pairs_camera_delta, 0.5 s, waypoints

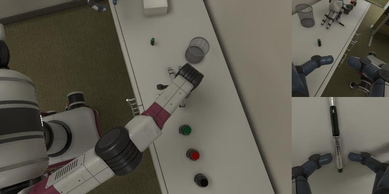R 137 -18 937, -1 19 98, -12 -97 19, 28, tips 0 -24 129, 23 103 129, 0 22 131, -23 103 129. L -124 -327 802, 50 78 37, -75 61 -25, 24, tips 0 22 129, 23 -103 129, 0 -20 131, -23 -103 129. Camera 918, 0 -19 -98

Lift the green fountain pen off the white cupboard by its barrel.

R: position x=+0 y=+1 z=+6 rotation rx=+0.1 ry=+0.1 rz=-0.1 grip=+1 thumb thumb_x=+0 thumb_y=+0 thumb_z=+0 middle middle_x=+0 middle_y=+0 middle_z=+0 | L: position x=+0 y=+0 z=+0 grip=+1 thumb thumb_x=+0 thumb_y=+0 thumb_z=+0 index index_x=+0 index_y=+0 index_z=+0 middle middle_x=+0 middle_y=+0 middle_z=+0 ring ring_x=+0 ring_y=+0 ring_z=+0
